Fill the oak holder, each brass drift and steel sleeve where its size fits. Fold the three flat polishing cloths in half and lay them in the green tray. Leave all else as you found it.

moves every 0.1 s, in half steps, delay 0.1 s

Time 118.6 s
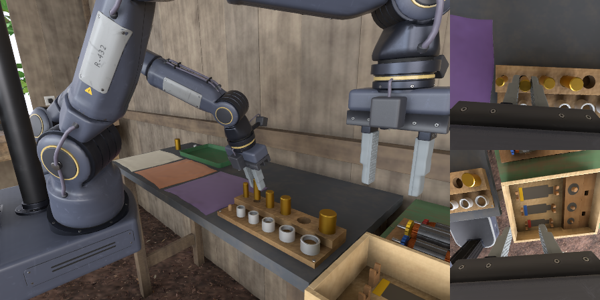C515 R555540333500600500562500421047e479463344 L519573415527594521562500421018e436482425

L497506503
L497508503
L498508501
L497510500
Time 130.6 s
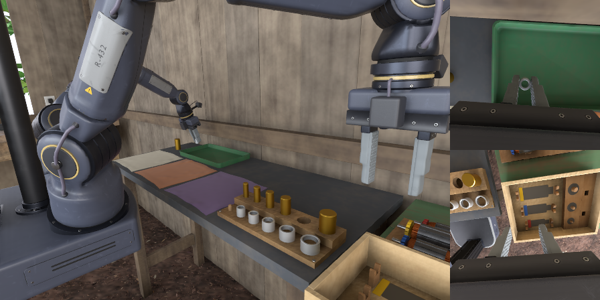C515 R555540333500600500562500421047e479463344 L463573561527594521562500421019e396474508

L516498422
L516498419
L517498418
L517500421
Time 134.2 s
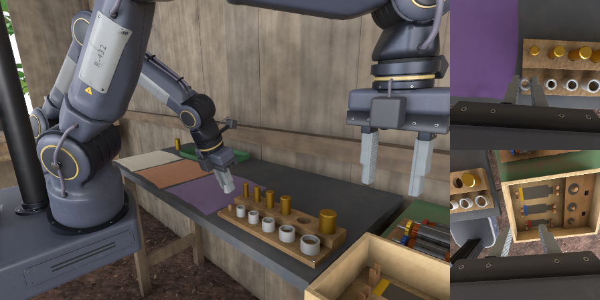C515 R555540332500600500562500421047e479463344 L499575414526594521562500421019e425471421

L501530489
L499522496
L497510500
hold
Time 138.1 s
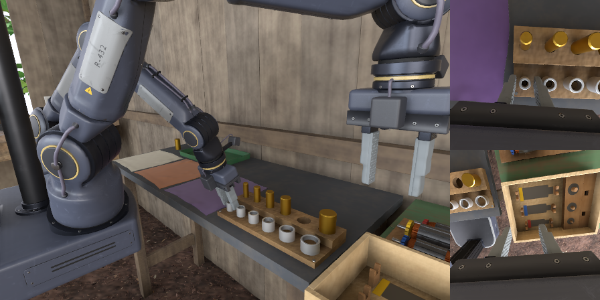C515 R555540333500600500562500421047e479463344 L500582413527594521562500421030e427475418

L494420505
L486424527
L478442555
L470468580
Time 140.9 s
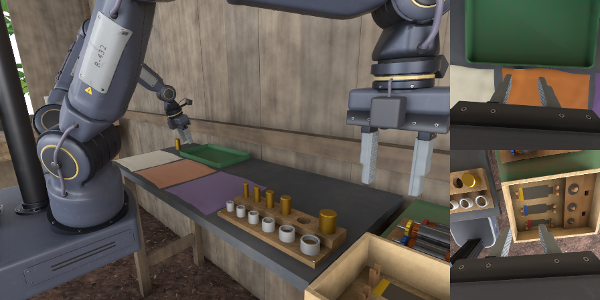C515 R555540333500600500562500421047e479463344 L453567540527594521562500421049e388460495

L461500600
L464500598
L464500598
L463500599
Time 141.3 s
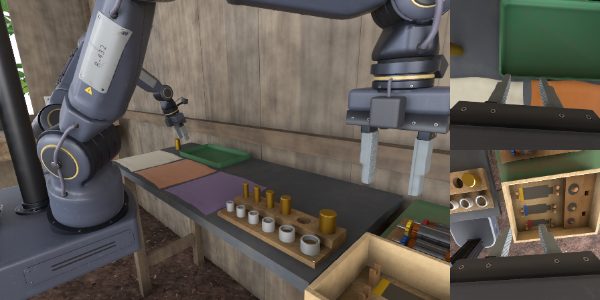C515 R555540333500600500562500421047e479463344 L444567564527594521562500421049e384466504

L461500597
L461500597501500502500
L463498599
L464500600
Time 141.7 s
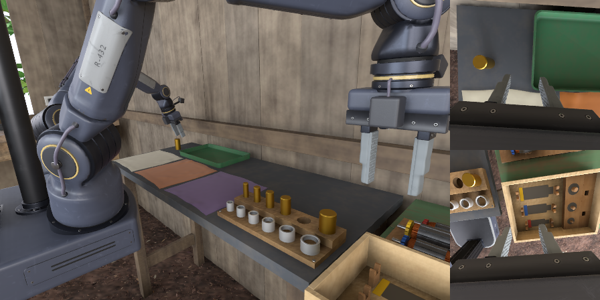C515 R555540333500600500562500421047e479463344 L438567582527594521562500421049e381475513

L463502596
L470512580
L479520556
L487526532
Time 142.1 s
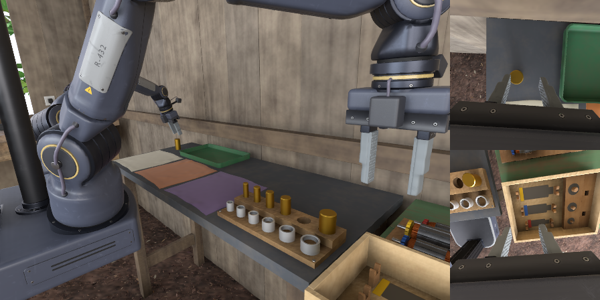C515 R555540333500600500562500421047e479463344 L432570598527594521562500421049e381487521

L493524514
L498514501
hold
hold
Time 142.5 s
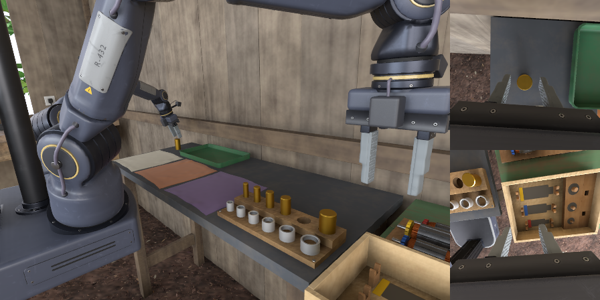C515 R555540333500600500562500421047e479463344 L431573600527594521562500421049e382490523

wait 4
L500498497
hold
L499498498
hold
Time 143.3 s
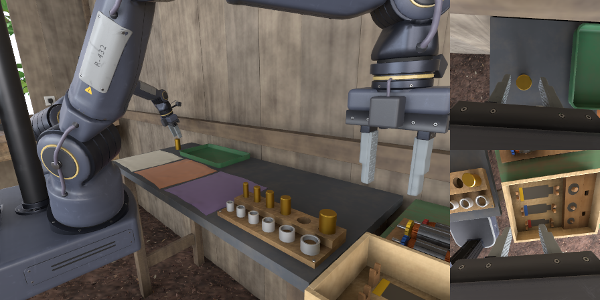C515 R555540333500600500562500421047e479463344 L431573600527594521562500421049e382489522

L497500500
L499506498
L499514498
L496524498
L496528498
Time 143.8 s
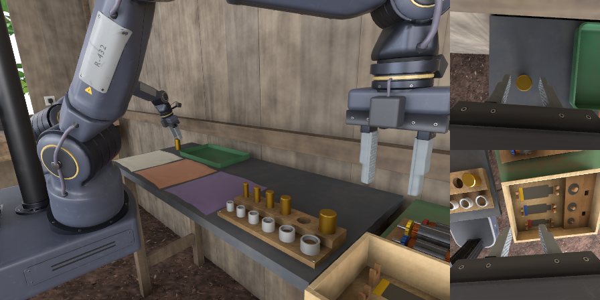C515 R555540333500600500562500421047e479463344 L431576600527594521562500421049e382491523

L497528500
L497524500
L497516500
L497510500
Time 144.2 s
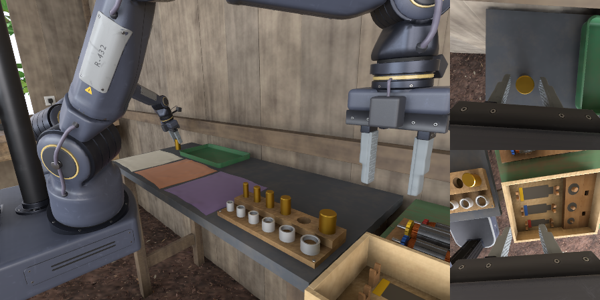C515 R555540333500600500562500421047e479463344 L431581600527594521562500421049e382493524

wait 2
L499498498
hold
L499498498500500500493
hold
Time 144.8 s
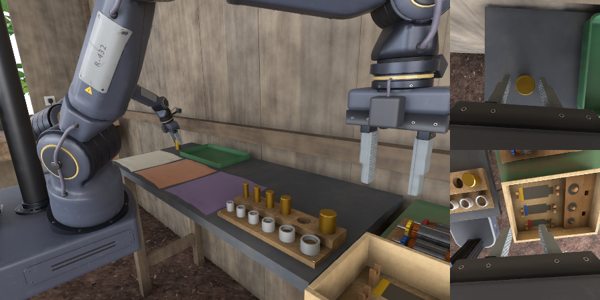C515 R555540333500600500562500421047e479463344 L431582600527594521562500421049e382493524

hold
hold
hold
L499498498500500500493
hold
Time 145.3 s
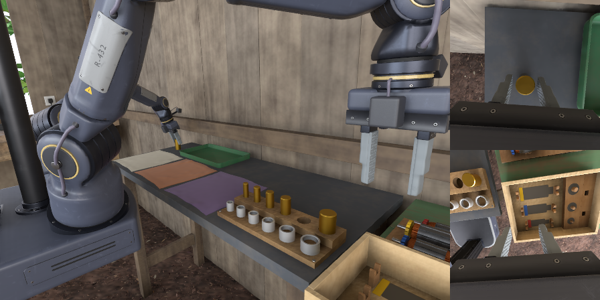C515 R555540333500600500562500421047e479463344 L431582600527594521562500421035e382493524

L499500498500500500493
hold
L497500500500500500493
hold
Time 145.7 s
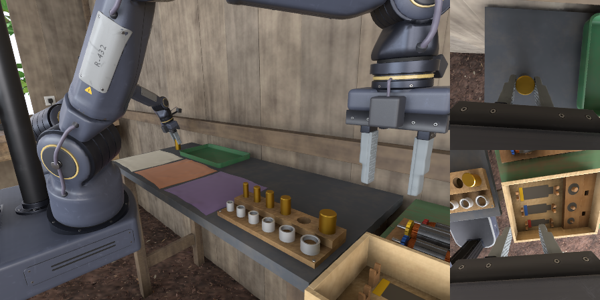C515 R555540333500600500562500421047e479463344 L431582600527594521562500421029e382494524

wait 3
L499482498
L499464498
L500436500
L500420497
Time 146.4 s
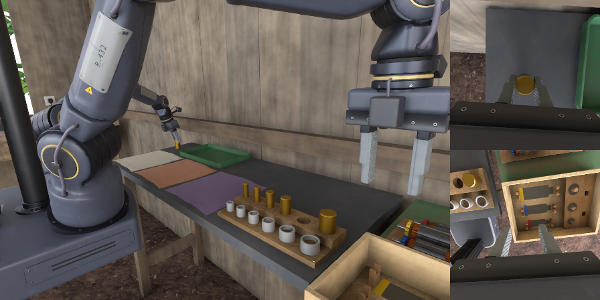C515 R555540333500600500562500421047e479463344 L431578600526594521562500421029e382491523

L505408488
L514414470
L523438447
L533460428
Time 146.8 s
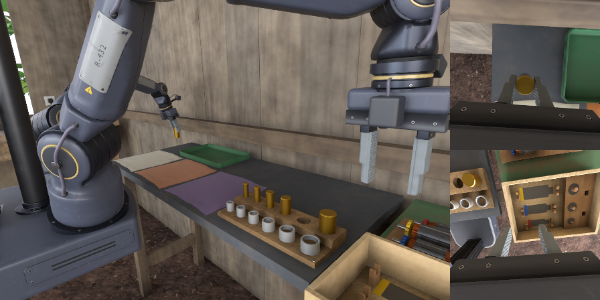C515 R555540333500600500562500421047e479463344 L433561596526594521562501421029e381480517

L537482417
L537492417
L538496414499500498500
L539496413
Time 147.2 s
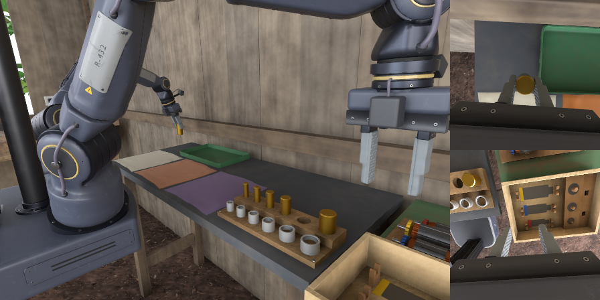C515 R555540333500600500562500421047e479463344 L441558579526594521562501421029e382470509

L538496414
L538498414
L538498414e511476470
L537496417e513478471
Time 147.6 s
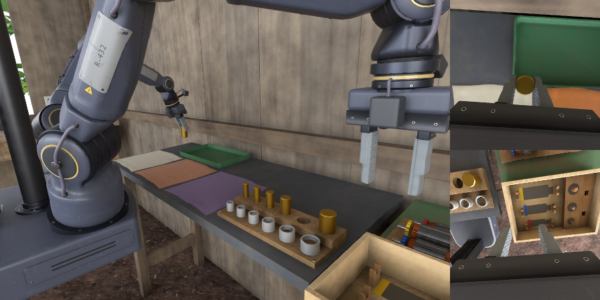C515 R555540333500600500562500421047e479463344 L449558562527594521562500421029e384464501

L539496415e517480470
L539496415
L539498415
L538496414
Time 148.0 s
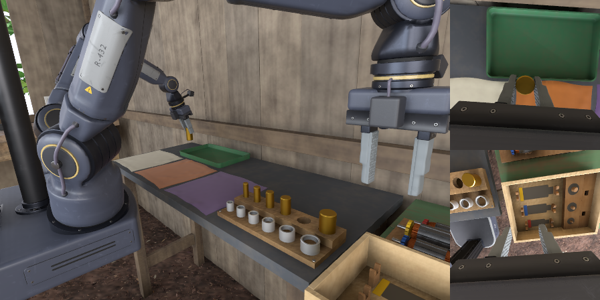C515 R555540333500600500562500421047e479463344 L458558544527594521562500421029e388459495

L538496414
L536496418
L537498417
L538498414
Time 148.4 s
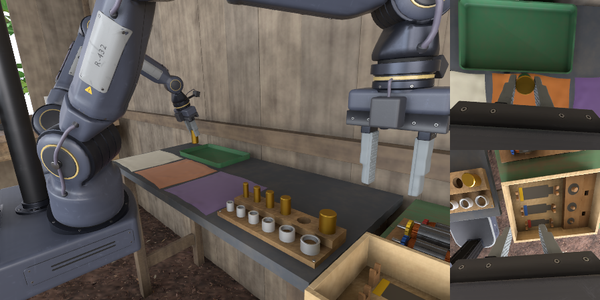C515 R555540333500600500562500421047e479463344 L466558527527594521562500421029e393457487

L539496413
L537496417
L537498417
L538498414
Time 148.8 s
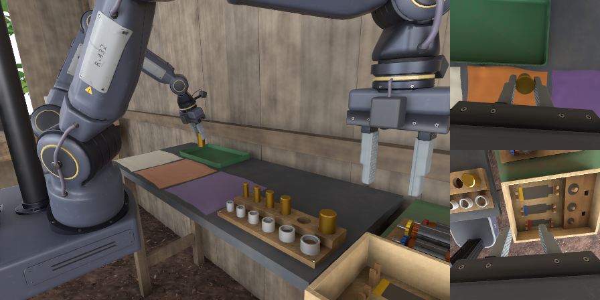C515 R555540333500600500562500421047e479463344 L476558507527594521562500421029e400455479

L536496415
L537496417
L537496417
L539498415
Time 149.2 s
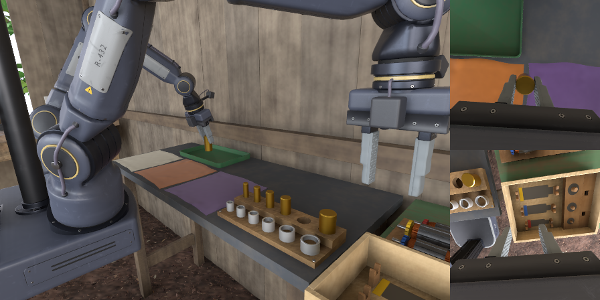C515 R555540333500600500562500421047e479463344 L483558492527594521562500421029e407455470

L538496414
L536496415
L538496414
L537498417
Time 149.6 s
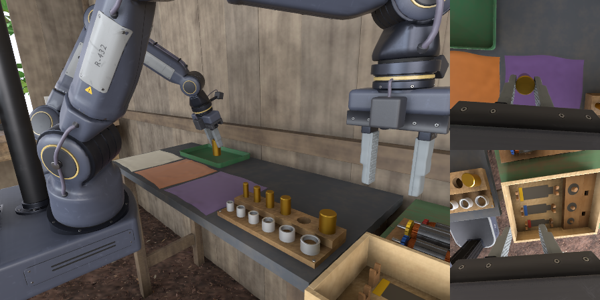C515 R555540333500600500562500421047e479463344 L492558474527594521562500421029e413457461

L539498415
L536496418
L536496418
L538496414
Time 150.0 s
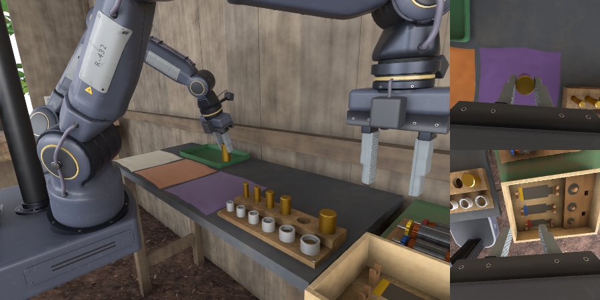C515 R555540333500600500562500421047e479463344 L500558457527594521562500422029e420461451

L537496417
L536496415
L536496418
L538496414
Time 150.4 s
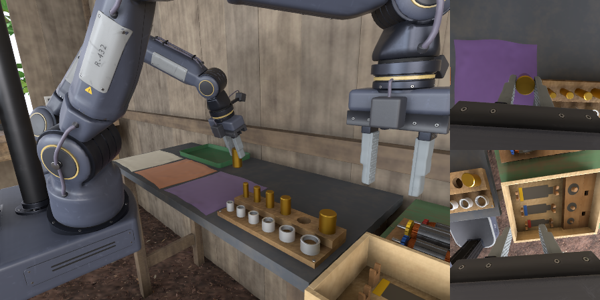C515 R555540333500600500562500421047e479463344 L509558439527594521562500421029e426466441

L539496415
L537496420
L529496432
L522498445
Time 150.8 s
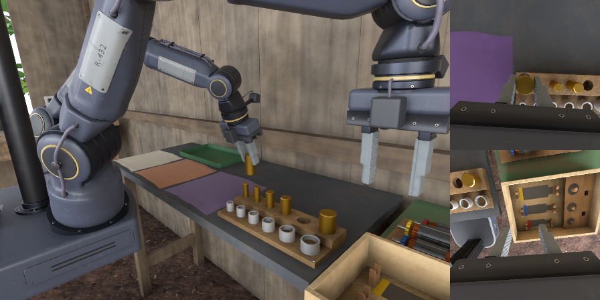C515 R555540333500600500562500421047e479463344 L517558422526594521562500421029e432475431

L515496462
L511496475
hold
L499498496
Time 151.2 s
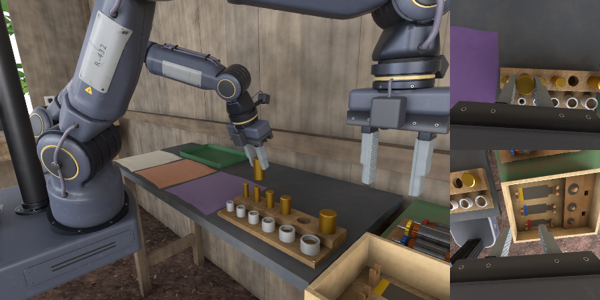C515 R555540333500600500562500421047e479463344 L521558415527594521562500421029e435479428

hold
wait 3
L496494501
hold
hold
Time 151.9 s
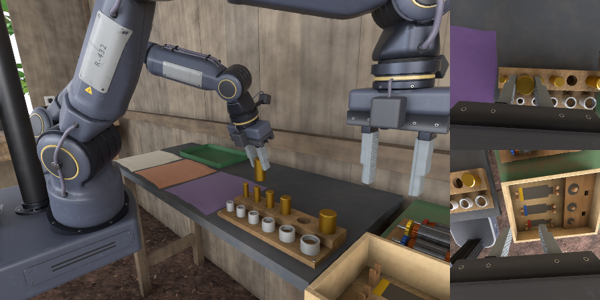C515 R555540333500600500562500421047e479463344 L521558414527594521562500421029e434479428

hold
B500499500
B500491500
B500477500
B500462500
B500451500
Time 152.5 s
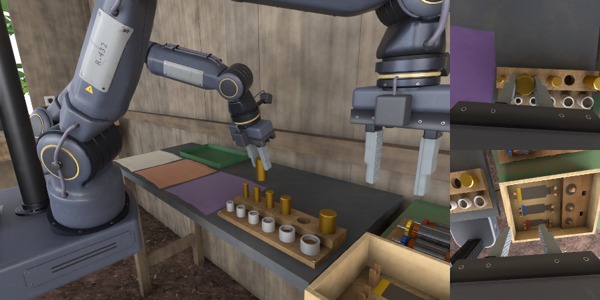C515 R558539329500600500562500421047e484463337 L524558410527594521562499421029e440479421

B500445500
B500446500
B500453500
B500464500
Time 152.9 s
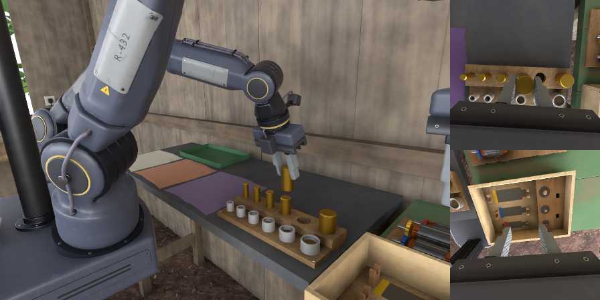C515 R572540310500600500562500421047e497463320 L538558392527594521562500421029e453479404

B500481500
hold
hold
L497496503
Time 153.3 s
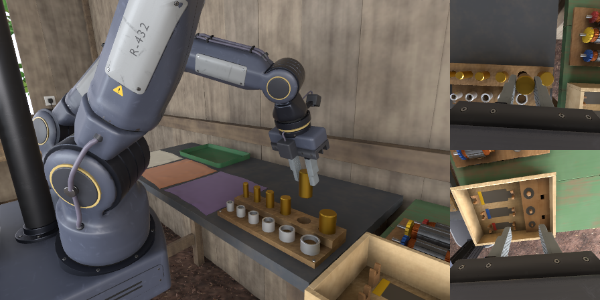C515 R576540305500600500562500421047e500462317 L542558387527594521562500421029e456478401

hold
hold
hold
hold
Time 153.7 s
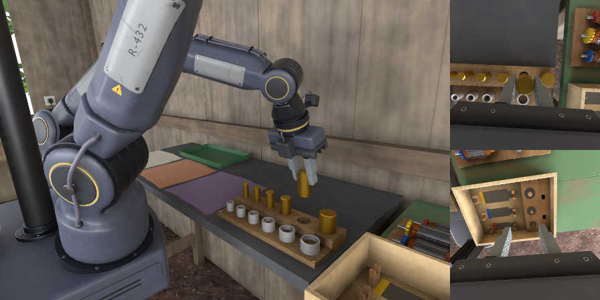C515 R576540305500600500562500421047e500463316 L543558387527594521562500421029e456479400

hold
hold
L497504500
L497514500
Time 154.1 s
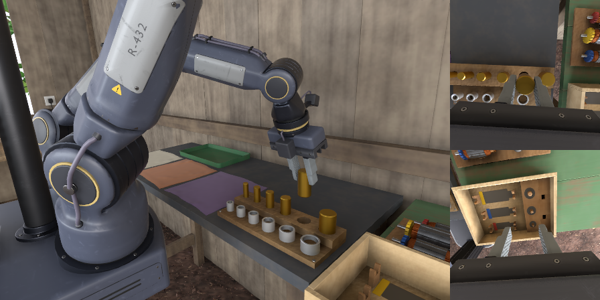C515 R576540305500600500562500421047e500463316 L542559387527594521562500421029e456479400

L496524501
L497530500
L497538500
L497538500
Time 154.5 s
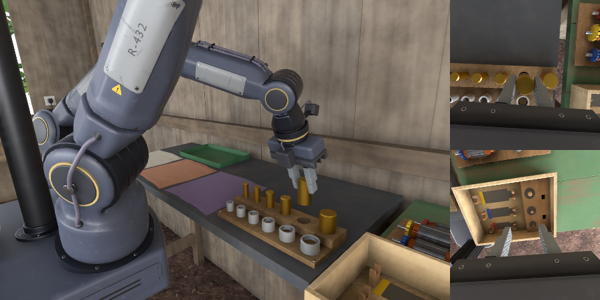C515 R576540305500600500562500421047e500463316 L543566387527594521562500421029e458481400

L496534501
L496526501
L497516503
L498508501
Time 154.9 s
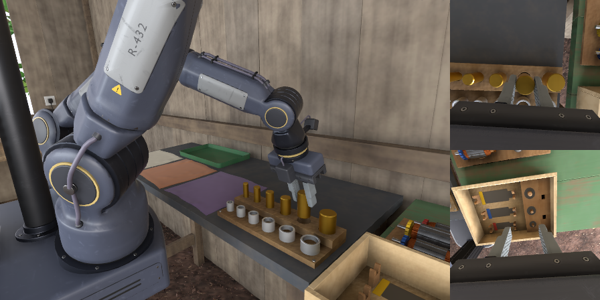C515 R576540305500600500562500421047e500463316 L542572387527594521562500421029e459484399

hold
hold
hold
L497498500
L497500500
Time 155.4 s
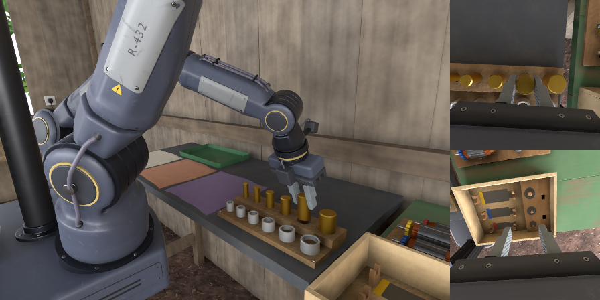C515 R576540305500600500562500421047e500463316 L542573387527594521562500421029e459484399

L497504500
L497504500
L497506500
L497506500
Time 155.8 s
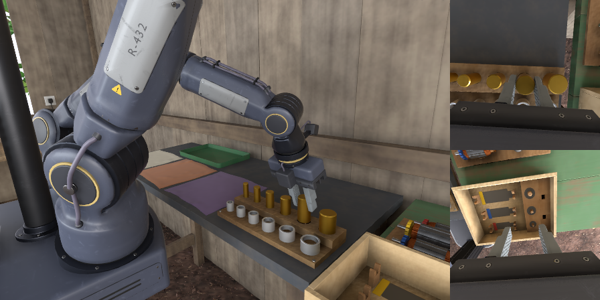C515 R576540305500600500562500421047e500463316 L543575387527594521562500421029e460485398

L497508500
L496508501
L496508501
L497506500
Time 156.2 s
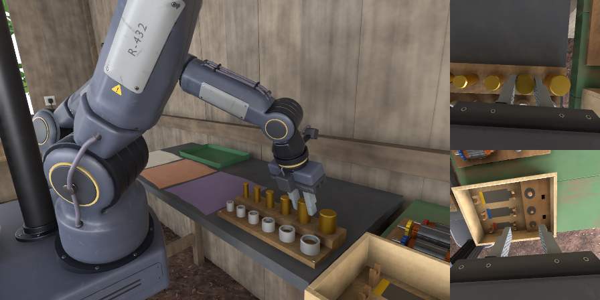C515 R576540305500600500562500421047e500463316 L542577387527594521562500421029e460486398

L497506500
L497504500
hold
L497498500
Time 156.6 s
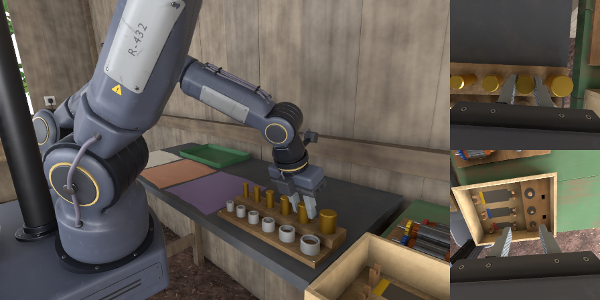C515 R576540305500600500562500421047e500463316 L542579387527594521562500421029e461487398

hold
hold
L497500500500500500511
hold
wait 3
